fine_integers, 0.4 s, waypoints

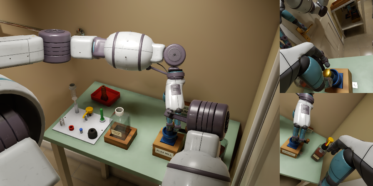R 484 -479 255, 0 0 -100, 100 0 0, 119, tips 21 -14 152, 30 130 154, 6 130 155. L 603 -294 165, 0 0 -100, 76 65 0, 33, tips 22 -31 153, 33 -85 154, 9 -85 155. Camera -100 -635 918, 65 44 -62, 57 -82 0
48410,-47896,25474,-22208,-22215,-6,11900,2127,-1354,15192,2995,12956,15361,573,13025,15452,60267,-29431,16545,-13189,-28498,31,3313,2206,-3146,15283,3324,-8536,15401,885,-8464,15484

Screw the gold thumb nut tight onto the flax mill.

48425,-47900,25462,-22205,-22219,-3,11900,2125,-1353,15192,2996,12954,15362,572,13022,15453,60178,-29419,16538,-5429,-30903,62,3354,2267,-3121,15278,3324,-8536,15501,886,-8468,15408
